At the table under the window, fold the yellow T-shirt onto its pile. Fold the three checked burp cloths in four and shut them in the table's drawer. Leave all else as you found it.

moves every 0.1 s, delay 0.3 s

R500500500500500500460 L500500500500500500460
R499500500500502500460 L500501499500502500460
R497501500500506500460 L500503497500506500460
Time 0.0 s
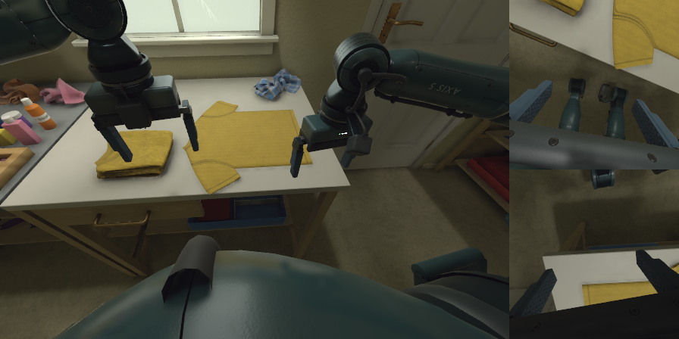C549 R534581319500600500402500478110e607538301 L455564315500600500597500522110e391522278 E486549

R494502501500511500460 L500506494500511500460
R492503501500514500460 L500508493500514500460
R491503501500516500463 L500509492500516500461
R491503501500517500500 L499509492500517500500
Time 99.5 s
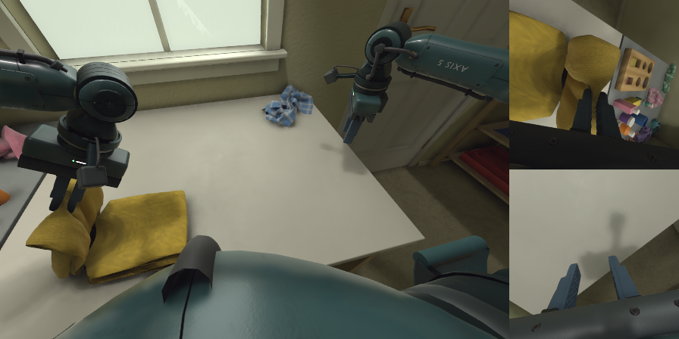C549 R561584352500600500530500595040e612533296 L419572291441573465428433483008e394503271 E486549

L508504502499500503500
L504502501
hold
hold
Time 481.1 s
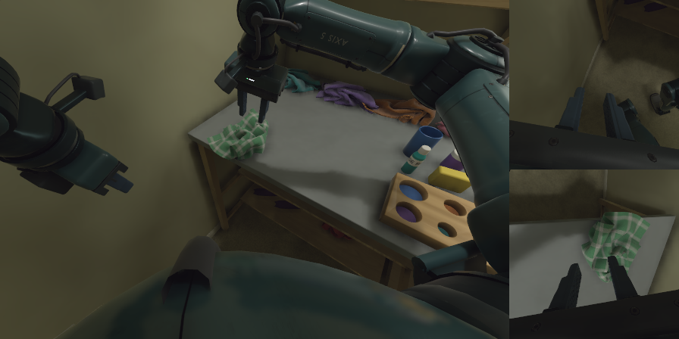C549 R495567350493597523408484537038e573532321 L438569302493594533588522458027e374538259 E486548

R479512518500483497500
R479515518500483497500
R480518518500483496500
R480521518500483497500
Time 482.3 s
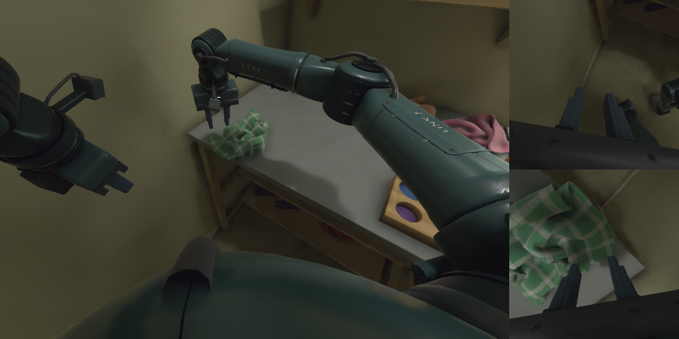C549 R470590372492598516406498465038e539539323 L438569302493594533588522458027e374538259 E486548

hold
R499500500
hold
hold
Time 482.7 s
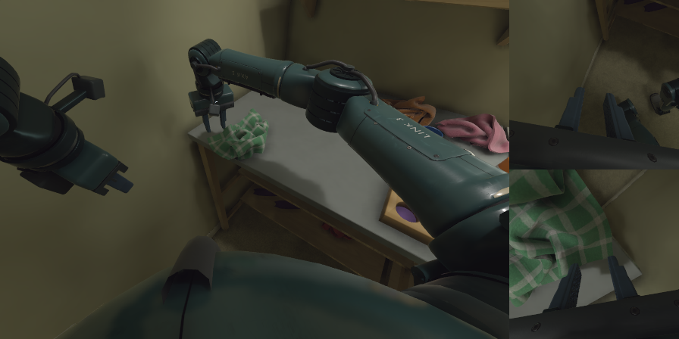C549 R467594375492598516410500457038e532542321 L438569302493594533588522458027e374538259 E486548

R499504501
R498508501
R497513502
R497515503
R497515503
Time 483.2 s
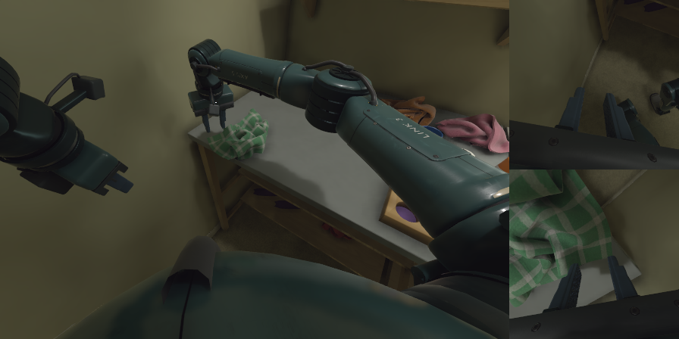C549 R467595375492598516410500457038e531542321 L438569302493594533588522458027e374538259 E486548

R496513503
R497510502
R498507501
hold
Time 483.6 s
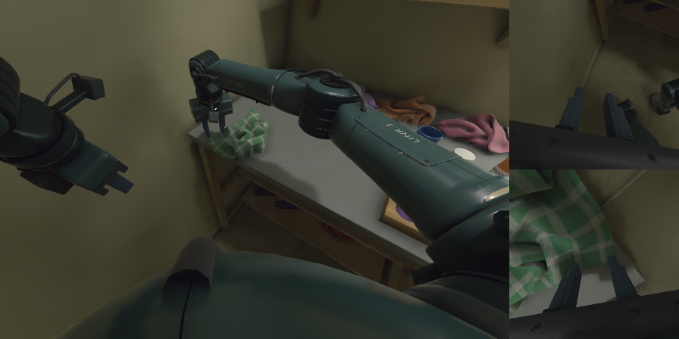C549 R466601376492598516410500457038e528545320 L438569302493594533588522458027e374538259 E486548

hold
hold
hold
hold
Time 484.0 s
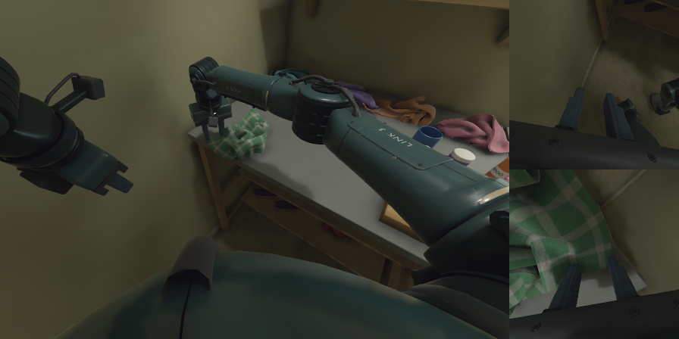C549 R465604377492598516410500457038e526546319 L438569302493594533588522458027e374538259 E486548

hold
R499500501
hold
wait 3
R500501500
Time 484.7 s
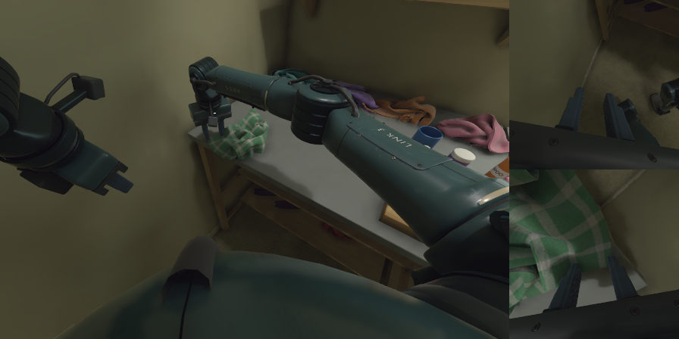C549 R464604377492598516410500457038e525546319 L438569302493594533588522458027e374538259 E486548

R501502500500500499500
R501504500
R500505499
R500505499
R500504500
R500500500
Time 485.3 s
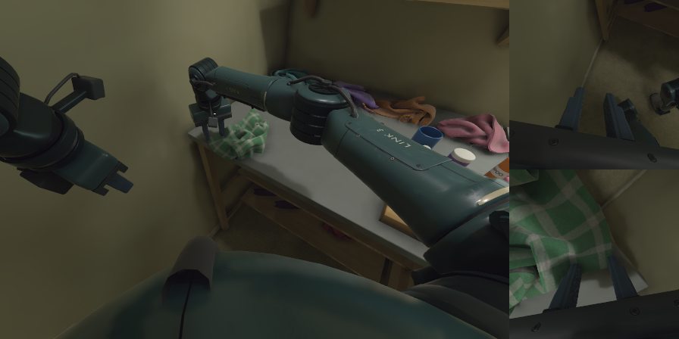C549 R465604377493598516410501457038e525546318 L438569302493594533588522458027e374538259 E486548

hold
hold
hold
hold
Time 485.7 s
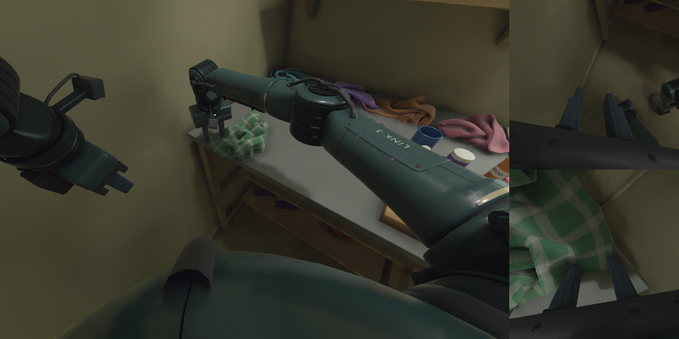C549 R465605377493598516410500457038e525547318 L438569302493594533588522458027e374538259 E486548

hold
hold
R500502500
R500503501
R500504501
hold
R500504500
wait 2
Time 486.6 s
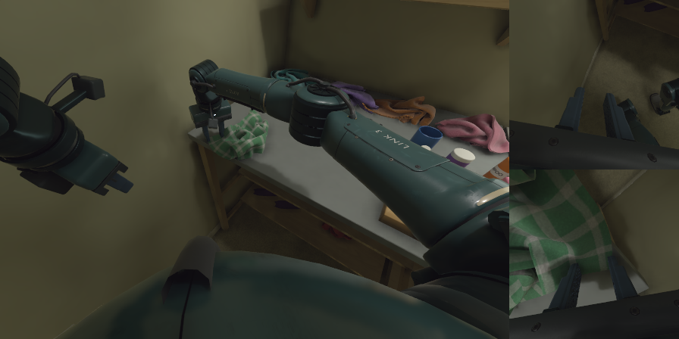C549 R464605377493598516410500457038e525547318 L438569302493594533588522458027e374538260 E486548

R500504500500500500493
hold
R501504500500500499493
hold
R501504501500500499493
hold
R501503500500500500493
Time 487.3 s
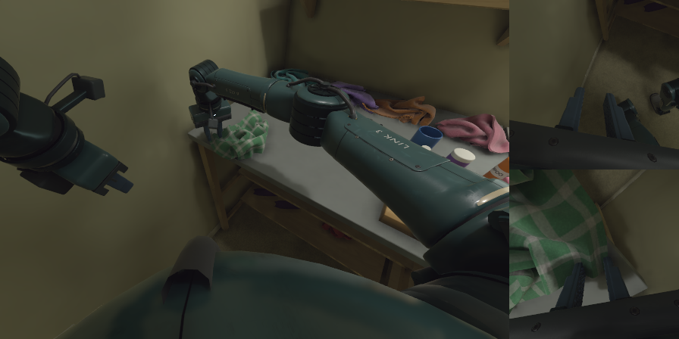C549 R464605377492598516410500457026e525547318 L438569302493594533588522458027e374538260 E486548

hold
R501504501500500500495
hold
R501504500499500499497
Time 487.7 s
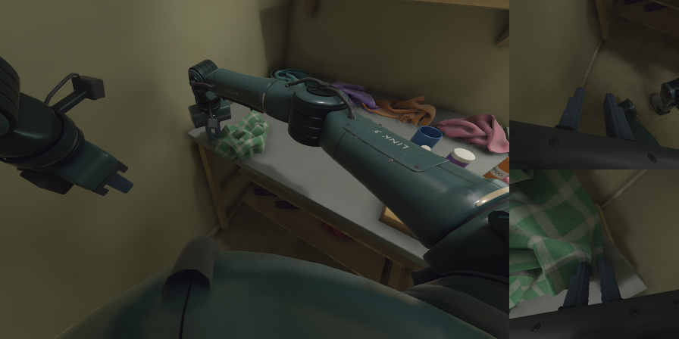C549 R464605377492598516410500457012e525547318 L438569302493594533588522458027e374538260 E486548

hold
hold
R500504500500500500500
hold
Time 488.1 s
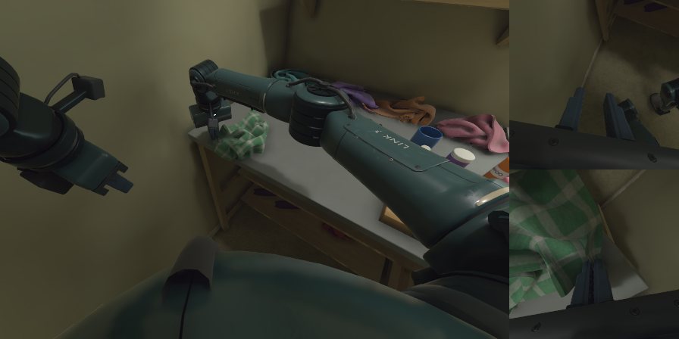C549 R464605377493598516410500457003e524547318 L438569302493594533588522458027e374538260 E486548

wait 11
R501494499500502500500
R502482499500505501500
R504468499501508502500
R504461498501509503500
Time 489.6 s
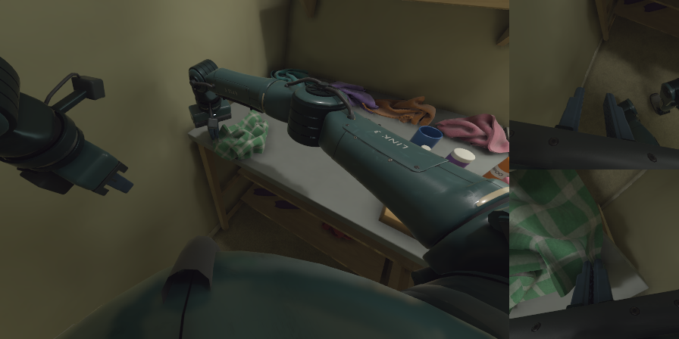C549 R464605377493599515410500457003e524547318 L438569302493594533588522458027e374538260 E486548

R505459498501510503500
R505461498500511503500
R504463498500513503500
R504466498500515504500
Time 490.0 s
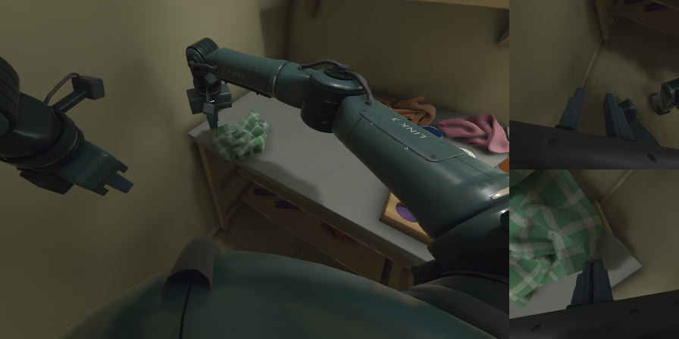C549 R466592376492598518405498468003e529541320 L438569302493594533588522458027e374538259 E486548

R504467497501516504500
R504469497501516505500
R504470497500516505500
R504471497500517505500
